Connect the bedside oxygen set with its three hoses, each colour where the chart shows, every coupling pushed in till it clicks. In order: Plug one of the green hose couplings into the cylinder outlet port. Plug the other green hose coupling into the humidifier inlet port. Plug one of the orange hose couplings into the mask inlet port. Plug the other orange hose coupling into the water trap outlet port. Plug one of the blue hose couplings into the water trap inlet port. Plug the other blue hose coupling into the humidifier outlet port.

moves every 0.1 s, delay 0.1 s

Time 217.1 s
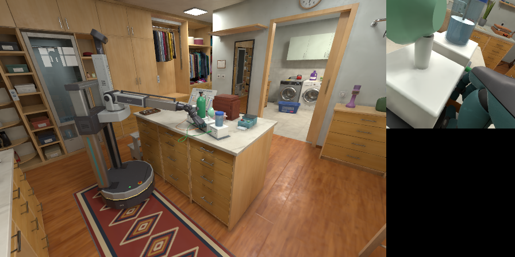C523 R524640582528594521559500419000t515536604i519558603m507532570r492529565l483531557e468594599

hold
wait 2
R508506506
R505505503
R501504500
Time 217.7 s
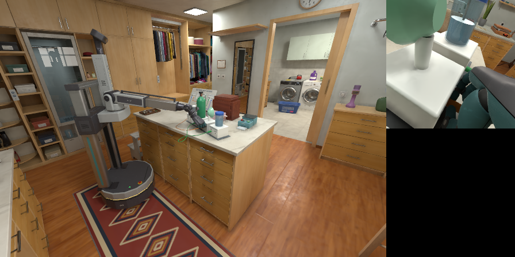C523 R524640582528594521559500419000t515536604i519558603m507532570r492529565l483531557e468594599

R498503498
hold
hold
hold
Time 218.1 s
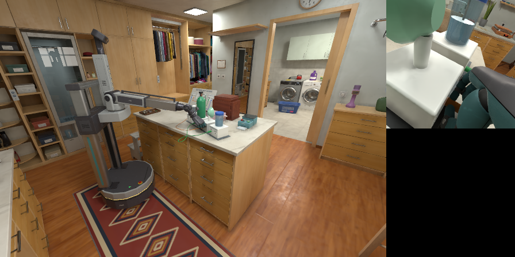C523 R524640582527594521560500420000t517536605i519558603m507532570r492529565l483531557e467594598

Rt502514491i503487491
R501503500t499500500i500500499r500500501
Rt500499500i500501500r500500501
Rr500500499
Rt500499499i500500501r500500499
Rt500499499i500501500
Rt500495500i499505501m500500501r500500501
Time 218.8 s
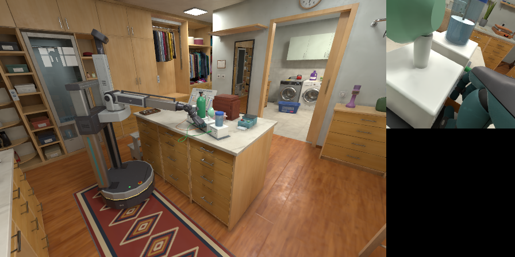C523 R523640582527594521560500420000t517534605i519560603m507532570r492529565l483531557e467594598

Rt500491499i498509501m500500503r500500504l499501504
Rt499491500i498509502m500502511r499502509l499500508
Rt500496499i499504501m500501507l499500510
Rt501501500m500503511r499502508l500501507
